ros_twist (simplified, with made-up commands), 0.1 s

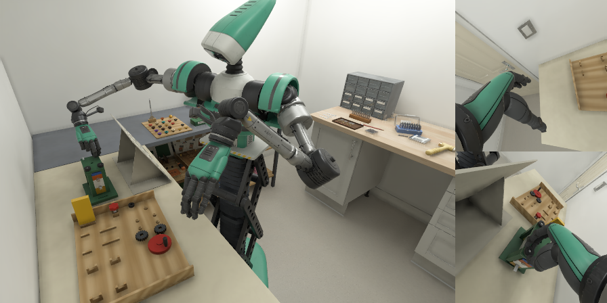R 332 -551 1031, 0 -1 -100, 27 96 -1, 15, tips 8 32 123, 25 60 125, 7 64 126, -10 43 56, -22 42 51. L 494 226 1235, 0 0 -100, -100 0 0, 96, tips 15 12 123, 21 -106 124, 4 -106 125, -13 -107 122, -28 -104 102. Base. Camera 874 546 1631, -73 -48 -48, -55 83 2

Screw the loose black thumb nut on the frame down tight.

right_twist: {linear: {x: -0.003, y: 0.003, z: 0.001}, angular: {x: -0.02, y: -0.01, z: -0.65}}
right_gripper: {position: 0.000}
right_thumb: {thumb_x: 0.014, thumb_y: 0.006, thumb_z: -0.011}
right_index: {index_x: 0.000, index_y: 0.000, index_z: 0.000}
right_middle: {middle_x: 0.000, middle_y: 0.000, middle_z: 0.000}
right_ring: {ring_x: 0.000, ring_y: 0.000, ring_z: 0.000}
right_little: {little_x: 0.000, little_y: 0.000, little_z: 0.000}
left_twist: {linear: {x: 0.000, y: 0.000, z: 0.000}, angular: {x: 0.00, y: 0.00, z: 0.00}}
left_gripper: {position: 0.096}
left_thumb: {thumb_x: 0.000, thumb_y: 0.000, thumb_z: 0.000}
left_index: {index_x: 0.000, index_y: 0.000, index_z: 0.000}
left_middle: {middle_x: 0.000, middle_y: 0.000, middle_z: 0.000}
left_ring: {ring_x: 0.000, ring_y: 0.000, ring_z: 0.000}
left_little: {little_x: 0.000, little_y: 0.000, little_z: 0.000}
cmd_vel: {linear: {x: 0.000, y: 0.000}, angular: {z: 0.00}}
